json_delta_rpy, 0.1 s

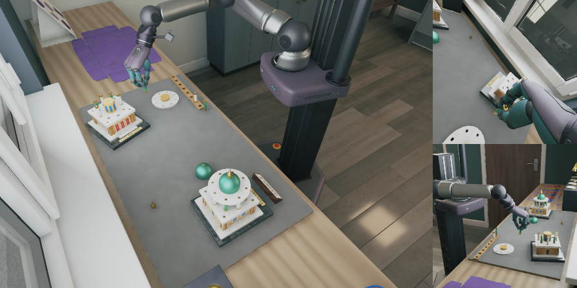R 621 -69 150, -1 2 -100, 74 67 1, 2, tips 15 36 124, 24 51 125, 6 53 125, -10 41 60, -21 40 54. Base. Camera 603 901 798, -18 -66 -73, -96 27 -1

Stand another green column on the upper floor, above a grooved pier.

{"arm": {"position": {"x": 18.3, "y": 12.1, "z": 4.6}, "rotation": {"roll": 0.1, "pitch": -0.2, "yaw": 3.6}, "grip": 0.00}}
